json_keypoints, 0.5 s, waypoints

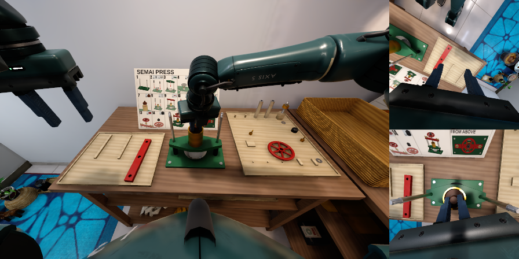R 455 7 172, 33 8 -94, 27 -96 2, 16. L 328 272 300, 1 1 -100, -31 95 0, 51. Base. Head 2 42. Camera 113 2 466, 74 2 -67, 3 -100 0
{"right": {"points": [415.3, -2.1, 284.9, 449.9, 24.6, 171.7, 459.6, -10.5, 172.2]}, "left": {"points": [326.7, 271.2, 420.5, 316.7, 305.6, 300.6, 338.4, 238.4, 300.3]}, "base": [0.0, 0.0, 0.000], "head": [0.027, 0.732]}

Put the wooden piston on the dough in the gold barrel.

{"right": {"points": [417.4, -2.1, 285.9, 450.1, 30.5, 172.5, 463.0, -16.2, 173.2]}, "left": {"points": [326.6, 271.2, 420.6, 316.6, 305.6, 300.7, 338.3, 238.3, 300.4]}}
